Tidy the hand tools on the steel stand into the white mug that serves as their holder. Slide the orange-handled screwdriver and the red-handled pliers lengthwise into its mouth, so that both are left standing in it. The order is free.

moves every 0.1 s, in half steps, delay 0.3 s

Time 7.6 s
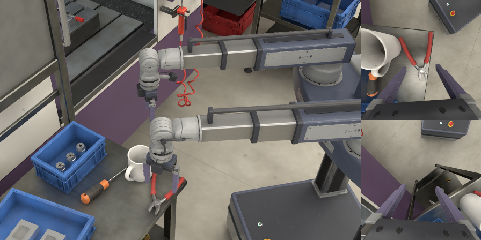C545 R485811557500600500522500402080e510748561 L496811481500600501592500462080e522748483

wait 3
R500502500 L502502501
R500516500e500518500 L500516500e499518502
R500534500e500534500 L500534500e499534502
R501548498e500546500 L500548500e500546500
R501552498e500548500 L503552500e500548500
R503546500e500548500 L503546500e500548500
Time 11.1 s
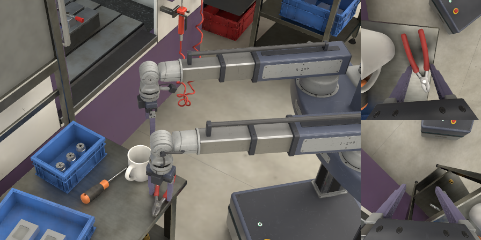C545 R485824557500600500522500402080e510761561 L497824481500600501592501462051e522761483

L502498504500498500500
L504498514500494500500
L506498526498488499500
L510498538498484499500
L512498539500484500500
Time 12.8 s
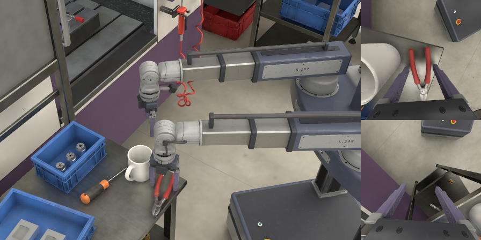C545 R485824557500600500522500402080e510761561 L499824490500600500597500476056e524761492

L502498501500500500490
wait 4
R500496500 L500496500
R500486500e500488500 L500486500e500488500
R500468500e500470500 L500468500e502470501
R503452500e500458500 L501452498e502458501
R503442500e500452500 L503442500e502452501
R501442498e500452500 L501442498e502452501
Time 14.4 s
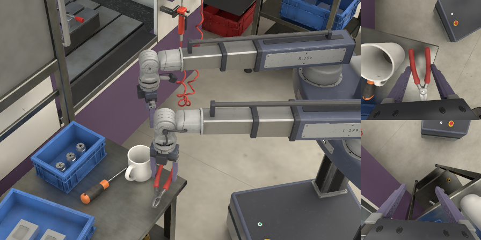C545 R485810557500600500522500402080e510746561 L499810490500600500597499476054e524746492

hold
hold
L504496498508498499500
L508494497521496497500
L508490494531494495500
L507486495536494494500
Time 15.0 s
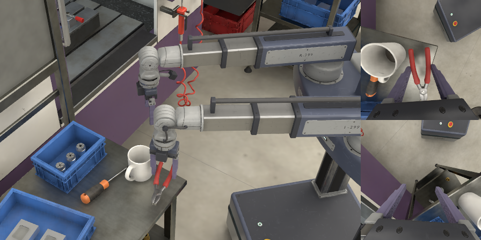C545 R485809557500600500522500402080e510746561 L499809491501600500597500476054e524746491

L504478498539494494500
L502472501539494494500
L495466503539494494500
L491462508538494493500
L487456510538496493500
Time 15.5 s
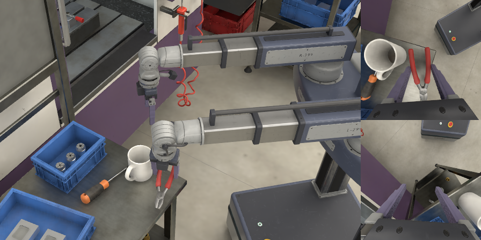C545 R485809557500600500522500402080e510746561 L500806490504595530598501481054e523746474

L485450511539496494500
L481444513539494494500
L480440514539494494500
L479434516539496494500
L477430517539496494500
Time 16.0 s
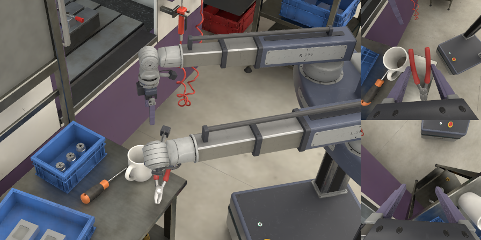C545 R485809557500600500522500402080e510746561 L497796492507579561599501486054e517746459

L471426522539496494500
L465422528541498495500
L458422543539498497500
L455426556535498496500
L461446558525500498500
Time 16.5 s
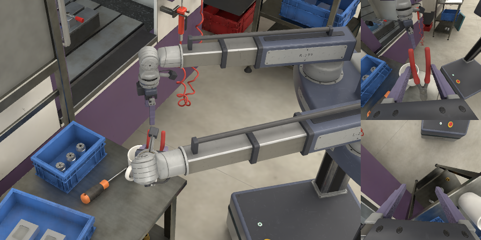C545 R485809557500600500522500402080e510746561 L490779497508552585600500490054e508746451

L471468546513500500500
L487484528
hold
L502496501500500500500
hold
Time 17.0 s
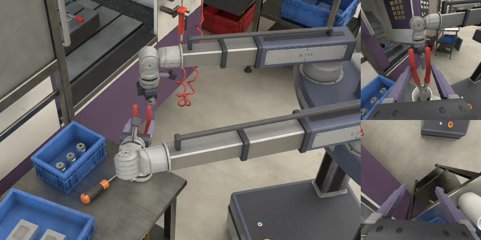C545 R485809557500600500522500402080e510746561 L481766509509532594600500491054e500746457

hold
R503502500 L503500500
R503512500e500514500 L503510500e503514500
R502526501e500530500 L503526500e501530498
R500542500e500540500 L502540501e502540501
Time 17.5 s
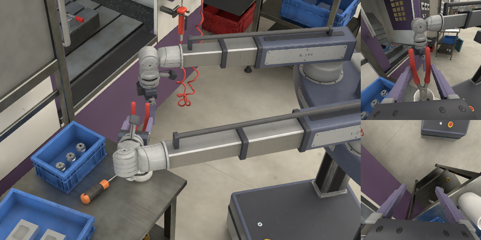C545 R485809557500600500522500402080e510746561 L480766509509532594600500491054e500746457

R500554500e500546500 L500552500e502546501
R501558498e500548500 L500556500e502548501
R503558500e500546500 L503552500e502546501
R502556501e500546500 L503550500e502546501
R502556501e500546500 L503546500e501546498
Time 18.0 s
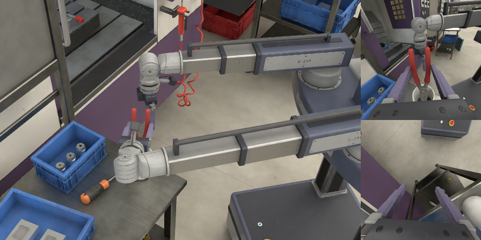C545 R485818557500600500522500402080e510756561 L480776509509533594600500491054e500756457

R500556500e500546500 L500548500e500546500
R501556498e500546500 L500548500e500546500
R501554498e500546500 L502546501e500546500
R502544501e500546500 L503536500e503546497
R502528501e500532500 L503520500e501532498
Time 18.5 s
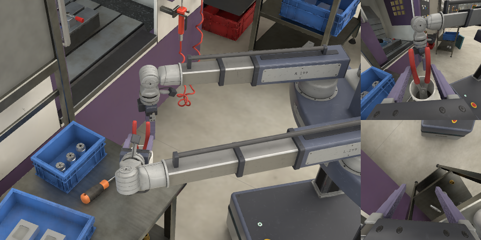C545 R485830557500600500522500402080e510769561 L480789509509533594600500491054e500769457

hold
hold
hold
hold
L500498500500500500526
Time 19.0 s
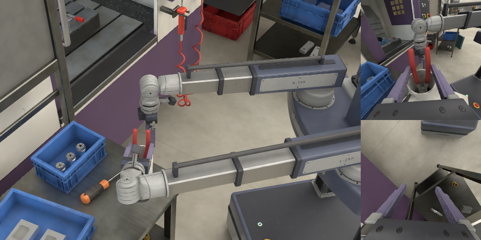C545 R485838557500600500522500402080e510775561 L481795509509531595600500491054e500775457

hold
hold
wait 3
L503498500
hold
L501498498
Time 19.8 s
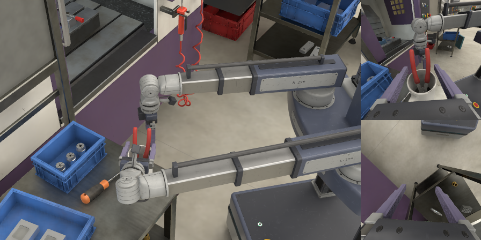C545 R485838557500600500522500402080e510775561 L480795509509531595600500491079e500775457

L499498489
L498498475
L497498461
L498498453
L498498459
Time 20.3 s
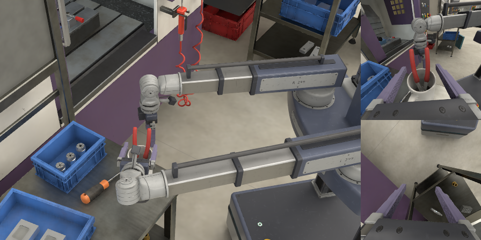C545 R485838557500600500522500402080e510775561 L480795507509532594600500491080e499775455

L499498470
L500498484
hold
hold
hold
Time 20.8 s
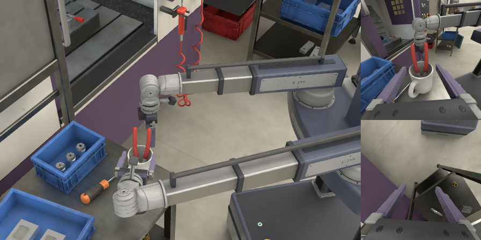C545 R485838557500600500522500402080e510775561 L480795498509531595600500491080e498775447

R500492500e500494500 L500492500e500494500
R500478500e500480500 L500478500e500480500
R502462501e500464500 L502460501e500464500
R503446500e500456500 L502446501e501456498
R503438500e500454500 L502438501e501454498
R500438500e500454500 L501440498e501454498
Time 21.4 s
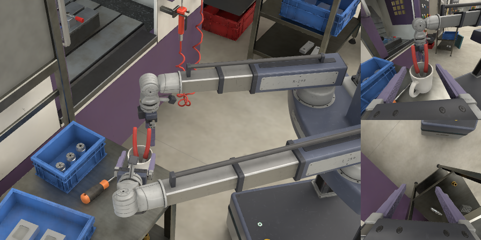C545 R485834557500600500522500402080e510772561 L479791498509531595600500491080e498772447

R500438500e500454500 L501444498e501454498
R500440500e500454500 L502448501e503454500
R502440501e500454500 L502448501e502454501
R502438501e500454500 L502446501e502454501
R502442501e500454500 L502448501e501454498
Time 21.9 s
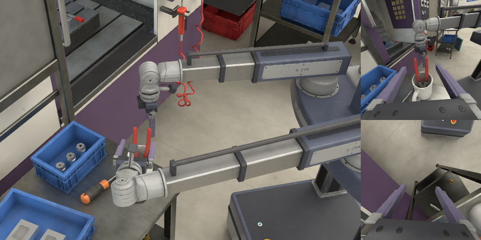C545 R485822557500600500522500402080e510759561 L479778498509530595600500491080e498759447

R501452498e500454500 L502458501e502454501
R501468498e500470500 L502474501e502470501
hold
hold
L501500498
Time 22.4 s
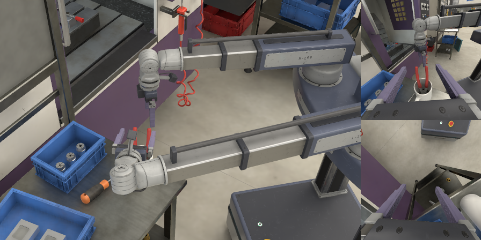C545 R485810557500600500522500402080e510748561 L480767498509531595600500491080e498748447

hold
hold
L490516497490502505484
L477534490482506508500
L465552483476510513500
L459560478470512517500
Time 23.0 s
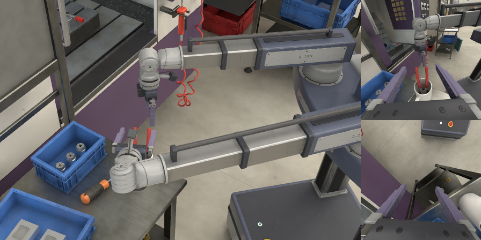C545 R485810557500600500522500402080e510748561 L479769498509533594600501490080e498748447

L455566475467512517500
L457564474466514515500
L458562475466514515500
L459558478466514515500
L460554479467516514500
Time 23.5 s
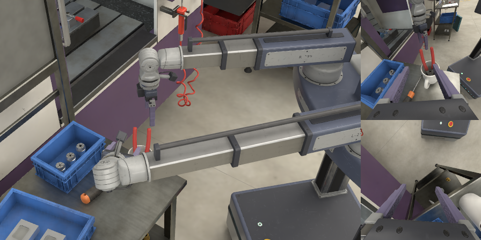C545 R485811557500600500522500402080e510748561 L468784492512557581597510479064e485748449

L462550480467516514500
L465546483466516513500
L466544484466516513500
L468538486466518513500
L469534487467518511500
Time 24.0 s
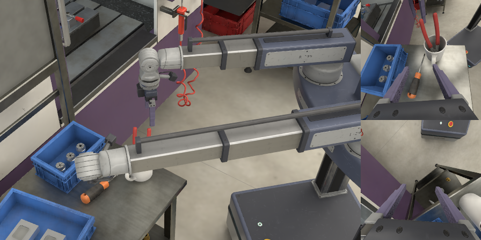C545 R485811557500600500522500402080e510748561 L458798487513580559592513462064e474748456

L471530488467518511500
L471526491467518511500
L472522489467518511500
L474516491468518510500
L478510492474516506500
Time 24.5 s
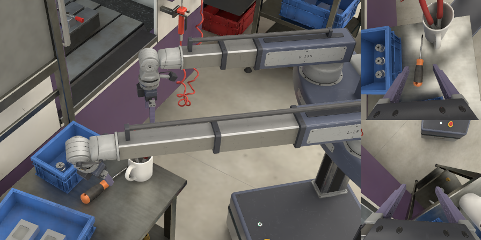C545 R485811557500600500522500402080e510748561 L450807484512594532583508445064e467748468

L484504494482512506500
L493500496489506504500
hold
hold
hold
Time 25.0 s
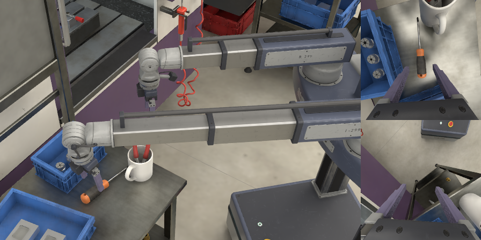C545 R485811557500600500522500402080e510748561 L444810482509599511575500434064e464748477

R502502501 L502502501
R502514501e500518500 L502514501e498518499
R502532501e500534500 L500532500e498534499
R501546498e500544500 L501546498e500544500
R501552498e500548500 L501552498e500548500
R501548498e500546500 L503546500e500546500
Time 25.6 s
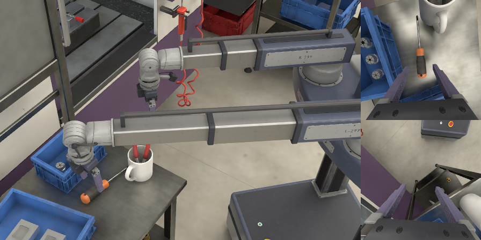C545 R485813557500600500522500402080e510751561 L444812482509599510575500434064e464751478

R502538501e500540500 L502536501e498540499
Re500522500 L502518501e498522499
hold
hold
hold
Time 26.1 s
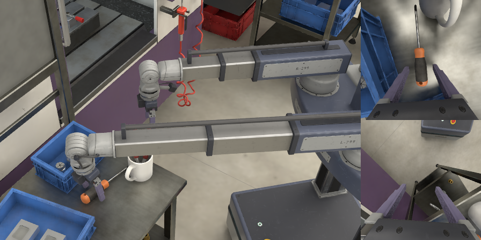C545 R485824557500600500522500402080e510762561 L444824482509599510575500434064e464762478

hold
L500498500500500500460
L501498498500500500460
L501498498500500500460
hold
L502498501500500500460
L502498501500500500460
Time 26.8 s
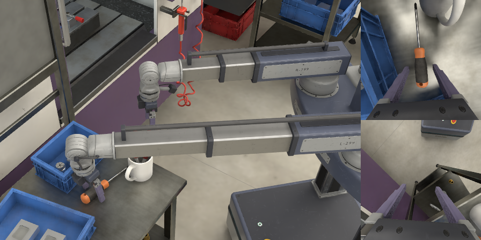C545 R485824557500600500522500402080e510761561 L444824482509599510575500434062e464761478

L502498501500500500460
hold
hold
hold
R501494498 L500494500
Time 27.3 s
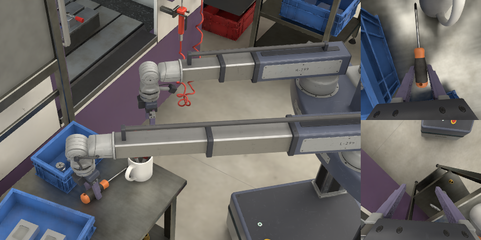C545 R485824557500600500522500402080e510761561 L444824482509599510575500434033e464761478

R501482498e500486500 L500482500e498486499
R501464498e500468500 L503464500e500468497
R502448501e500456500 L503448500e500456497
R502440501e500452500 L503438500e498452496
R502438501e500452500 L500436500e495452496
R501440498e500454500 L502440501e497454497
R503448500e500454500 L503448500e502454501
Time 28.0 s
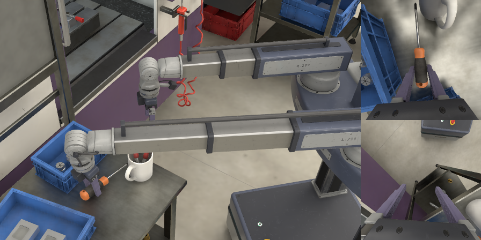C545 R485817557500600500522500402080e510753561 L444817482509599510575500434033e464753478

R503466500e500468500 L503464500e502468501
R502484501
hold
R500500500
hold
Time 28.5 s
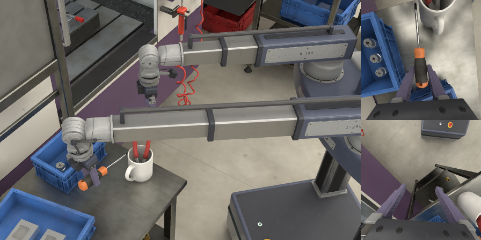C545 R485806557500600500522500402080e510744561 L444806482509599510575500434033e464744478

hold
L496494502510500501500
L490490502521502503500
L489486501530504505500
L491480498535506509500
L498476499535510511500
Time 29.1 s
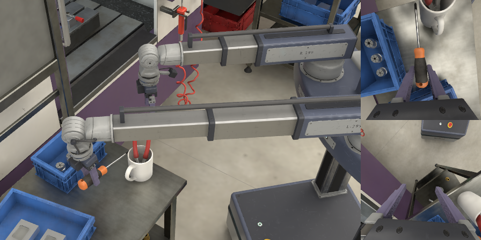C545 R485807557500600500522500402080e510744561 L444806482509599515575503434033e463744475

L507474495531512516500
L514474496530516520500
L522472495525516524500
L529474496522518527500
L537474497518518528500
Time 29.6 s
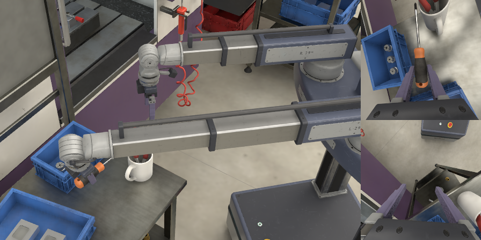C545 R485807557500600500522500402080e510744561 L443801482502591541568529433033e468744459

L538476501514518530500
L540476503510518532500
L543476505508518533500
L544474506508518533500
L545474509505518534500
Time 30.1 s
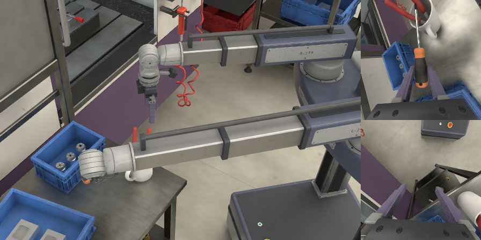C545 R485807557500600500522500402080e510744561 L451796481488582556546555430033e485744452

L543474511504516532500
L542474515503516534500
L542472515503516534500
L541470517501516535500
L538468517501514535500
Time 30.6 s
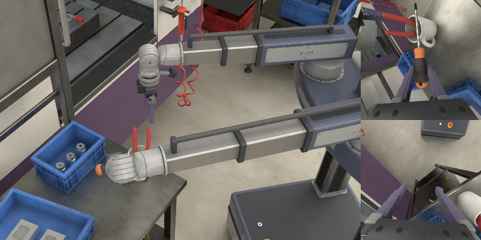C545 R485807557500600500522500402080e510744561 L461790483474573564516568429033e504744451

L536466520501514535500
L534464521501512535500
L531462522501512535500
L530460520501512535500
L527458521501512535500
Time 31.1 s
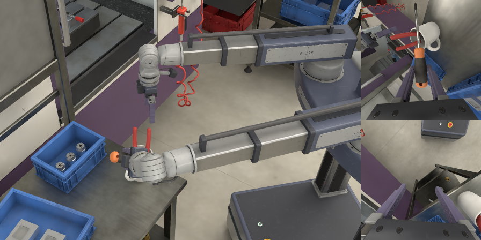C545 R485807557500600500522500402080e510744561 L471783488461561569484569430033e521744453

L526456522502510538500
L524456521502510538500
L520456520500508537500
L518456518500508537500
L516456519499508538500
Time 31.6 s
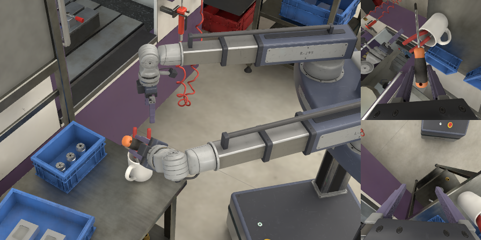C545 R485807557500600500522500402080e510744561 L478773493451546574456560433033e534744456

L514458517497508537500
L511460518494506537500
L511464518493506536500
L511468518490506536500
L511474518486506535500
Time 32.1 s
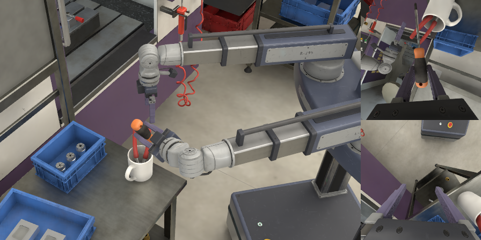C545 R485807557500600500522500402080e510744561 L482763498444530577434540436033e542744459

L510482516484504534500
L510490516480504533500
L511494518478506529500
L508500515481504523500
L507502511485502514500
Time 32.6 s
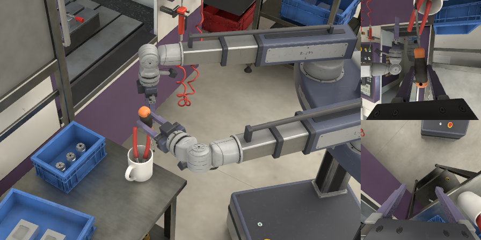C545 R485807557500600500522500402080e510744561 L484757502439520577423510437033e547744463

L505500504494502508500
L503498500497500503500
hold
hold
hold
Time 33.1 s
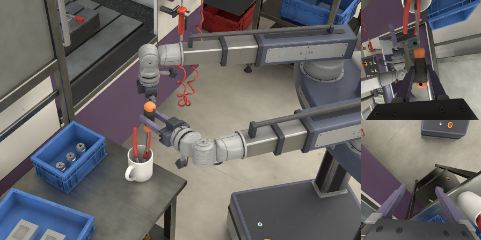C545 R485807557500600500522500402080e510744561 L486757505439521576421490439033e549744465

R500502500 L500502500
R500512500e500514500 L500512500e498514499
R502528501e500530500 L502528501e498530499
R503544500e502542501 L502544501e498542499
R501556498e500548500 L500554500e497548500
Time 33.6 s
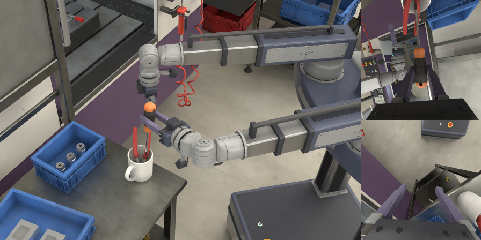C545 R485808557500600500522500402080e510745561 L486758505438521576422490439033e549745465

R500558500e500548500 L500556500e497548500
R500556500e500546500 L501554498e498546499
R502558501e500546500 L503552500e498546499
R500558500e500546500 L503550500e498546499
R500556500e500546500 L502548501e498546499
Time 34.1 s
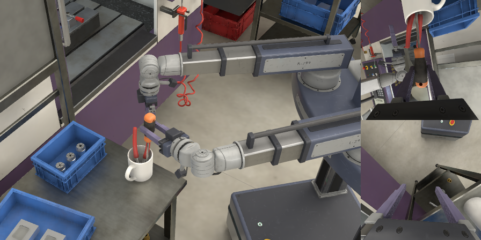C545 R485820557500600500522500402080e510757561 L486771505438522575422490439033e549757465

R500554500e500546500 L500546500e498546499
R503546500e502546501 L500538500e498546499
R502530501e502532501 L500522500e500532497
hold
R500498500
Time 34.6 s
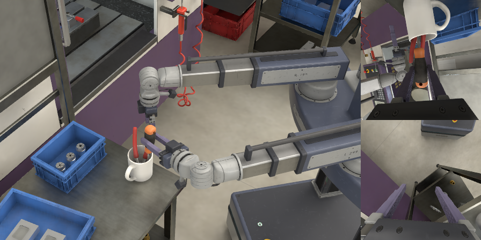C545 R485832557500600500522500402080e510769561 L486783505438522576422490439033e549769465

hold
hold
hold
L501500498500500500525
hold
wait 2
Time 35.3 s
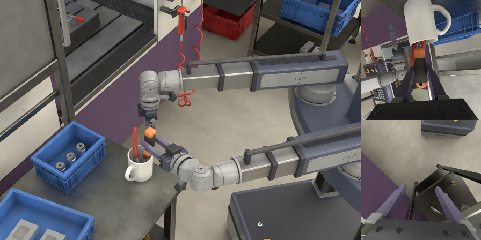C545 R485834557500600500522500402080e510771561 L486784505438521576422490439033e549771465

L502498501
hold
L506498492500500500512
L519498477
L532498459
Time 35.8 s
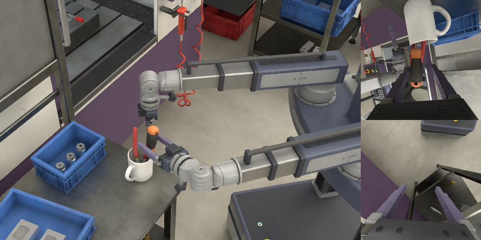C545 R485834557500600500522500402080e510771561 L486784505438521576422490439058e549771465

L543498447
L549498439
L552498436
L547498442
L535498456
